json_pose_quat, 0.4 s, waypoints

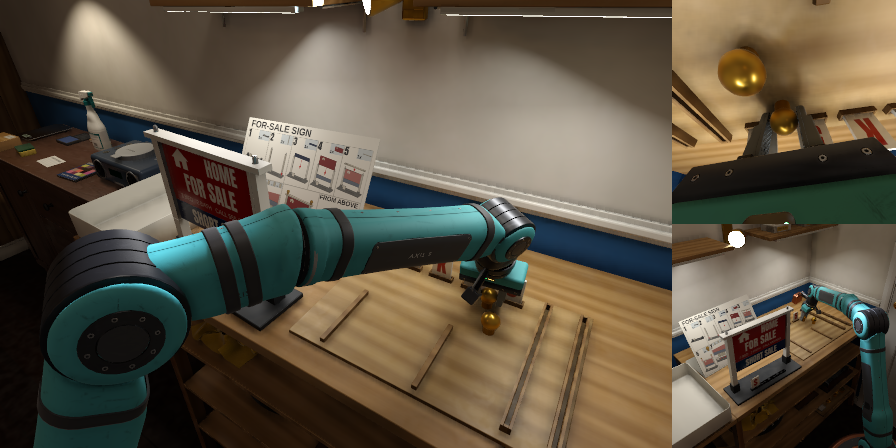R 870 -262 33, 36 8 -93, -20 98 0, 34. Base. Camera 202 -448 600, 64 57 -52, 65 -76 -4
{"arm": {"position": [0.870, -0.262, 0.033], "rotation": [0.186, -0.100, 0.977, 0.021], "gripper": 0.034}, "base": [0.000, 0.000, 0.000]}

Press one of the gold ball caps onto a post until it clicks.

{"arm": {"position": [0.862, -0.256, 0.076], "rotation": [0.187, -0.105, 0.977, 0.022], "gripper": 0.025}}
